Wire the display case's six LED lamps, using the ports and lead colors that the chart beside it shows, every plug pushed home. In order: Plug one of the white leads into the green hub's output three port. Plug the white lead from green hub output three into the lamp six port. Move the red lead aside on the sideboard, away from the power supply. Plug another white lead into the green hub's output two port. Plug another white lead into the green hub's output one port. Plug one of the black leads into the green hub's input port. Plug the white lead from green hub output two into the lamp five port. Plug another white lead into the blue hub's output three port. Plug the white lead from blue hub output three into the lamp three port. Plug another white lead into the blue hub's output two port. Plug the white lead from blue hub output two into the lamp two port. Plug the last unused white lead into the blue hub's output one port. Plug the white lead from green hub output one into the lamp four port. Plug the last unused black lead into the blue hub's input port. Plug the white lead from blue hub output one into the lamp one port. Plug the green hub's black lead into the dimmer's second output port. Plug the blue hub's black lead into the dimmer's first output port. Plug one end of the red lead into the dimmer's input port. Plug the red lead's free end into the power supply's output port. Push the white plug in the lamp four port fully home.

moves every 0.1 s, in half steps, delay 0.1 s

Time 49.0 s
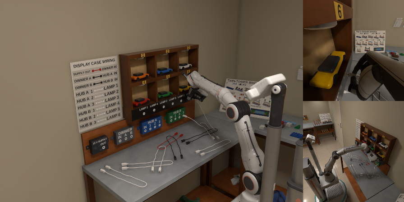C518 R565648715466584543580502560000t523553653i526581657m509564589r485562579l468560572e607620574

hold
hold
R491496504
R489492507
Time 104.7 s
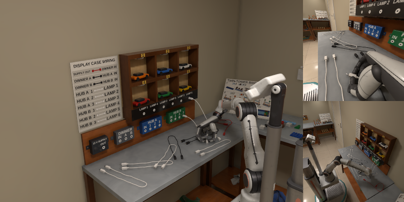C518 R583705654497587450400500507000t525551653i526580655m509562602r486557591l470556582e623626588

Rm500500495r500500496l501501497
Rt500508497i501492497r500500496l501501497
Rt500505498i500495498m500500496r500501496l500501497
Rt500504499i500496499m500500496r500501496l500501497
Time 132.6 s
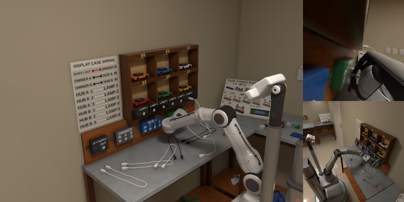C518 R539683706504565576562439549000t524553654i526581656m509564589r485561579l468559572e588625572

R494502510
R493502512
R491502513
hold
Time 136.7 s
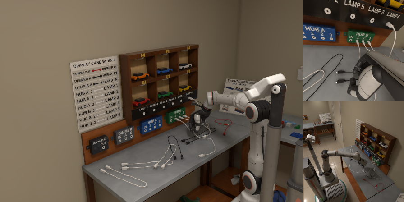C518 R560688659474593475472517594005t524547655i526586657m509561605r486557594l470555585e622610547

R500520494498470517500
R499520494500470518500
R499520496503472520500
R499522494505474519500
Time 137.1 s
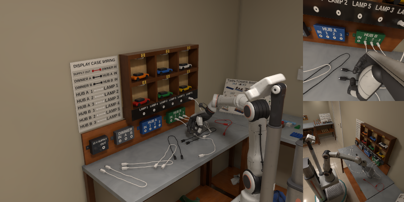C518 R559692657469590469450512586005t524547655i526586657m509561605r486557594l470555585e621611552

R499518496507478519500
R500514498504484516500
R500510498503488512500
R500508498502492510500
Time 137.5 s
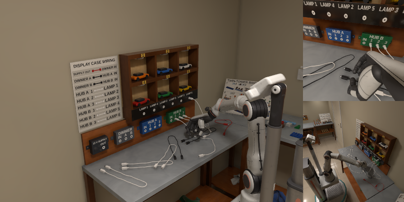C518 R559695657463587468437502578005t524547655i526586657m509561605r486557594l470555585e622612557

R500502498501496506500
hold
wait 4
R501500498
hold
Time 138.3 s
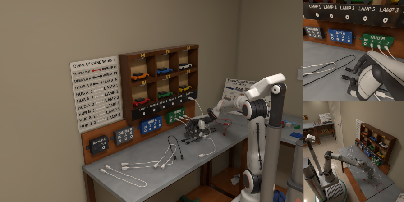C518 R558696657462587468436500577005t524547655i526586657m509561605r486557594l470555585e622612558

R500500498
hold
hold
R497500480500498500500t500497500i499502500
R494502458500496500500t500492500i498508500
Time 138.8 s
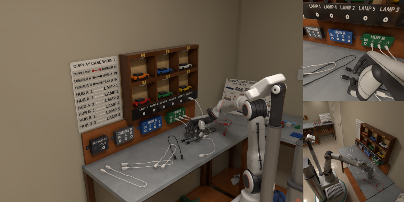C518 R558696656462586468435500576006t524547655i525587657m509561605r486557594l470555585e622612557

R489502449500494500500t500486501i498513499
R491504455500494500500t498484506i497516506
R496510474t495485514i497517517
R500516492t498487517i499509516
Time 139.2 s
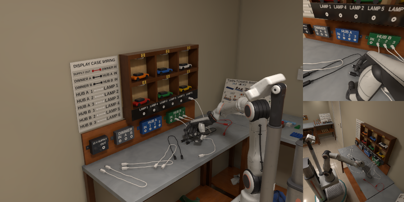C518 R556698647463587467433500574033t522529662i522605665m509561605r486557594l470555585e622611551

R500516498t499490513i500503509
R500510500t499496505i500501503
R502504500t498500501
Rt498499499
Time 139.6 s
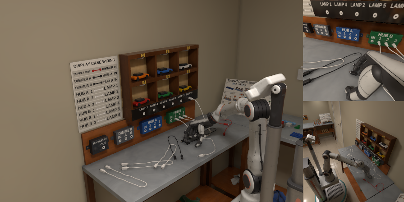C518 R556700647463586466433500574042t522523674i521611675m509561605r486557594l470555585e622611552

Rt499499498
Rt498500497i500501500
Rt497501497
R501502498t500501500
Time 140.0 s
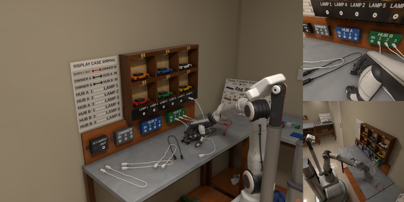C518 R556700647463587467433499574041t520523671i522611675m509561605r486557594l470555585e622611551

R503502495t502500502
R504502493
R506502492t499500501
R508502490t498501500
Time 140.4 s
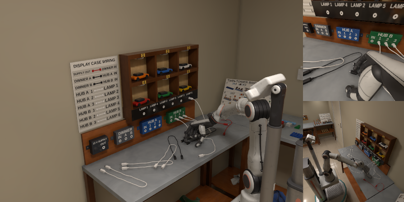C518 R557700646463587467433499574042t522524673i521613675m509561605r486557594l470555585e622610550

R509504487
R513504485t498501499i499498500
R517504484t498501499
R516502482t497501499i499497500
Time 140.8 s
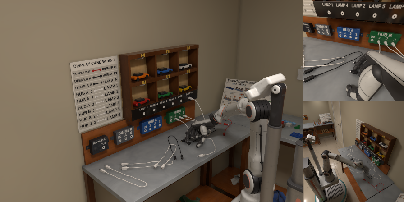C518 R559700643462587467433499574039t520527672i521613675m509561605r486557594l470555585e623610548

R516504482t499502499
R516504482i500497500
R514504482t500501499i500497500
R509504487t502497501
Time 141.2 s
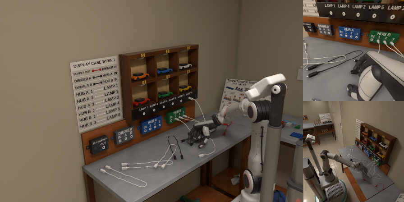C518 R563700640462587467433499574036t519529671i521613675m509561605r486557594l470555585e624610544

Rt502495502i500496500
hold
Ri501496500
Rt499498501
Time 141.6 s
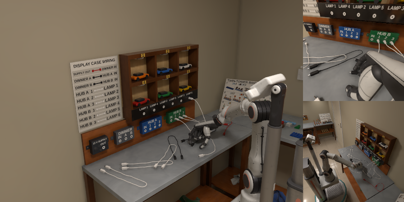C518 R563700639462587467433499574040t521525672i521611675m509561605r486557594l470555585e624610544

hold
hold
R500488498t500497500i500496493
R500474500t500502494i501492483
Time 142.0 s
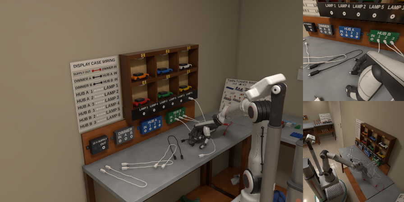C518 R563699639463586466433500574039t521524673i522608674m509561605r486557594l470555585e624610544

R494476516500502500500t502508484i502491483
R487492530500504500500t502510483i502492489
R482500537500504498500t502509488i502491497
R482500537t501508496i501490500
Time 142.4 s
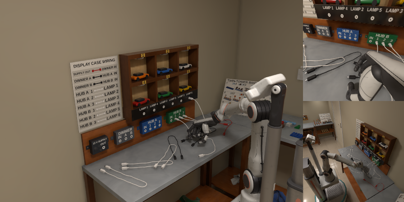C518 R560696645463587467434501575023t524534656i524596657m509561605r486557594l470555585e623610547

R483500539500504500500t500507499i500495500
R485500539500506502500t500505500i500495500
R484498537502506501500t500503500i500496500
R482500537502504500500t501502500
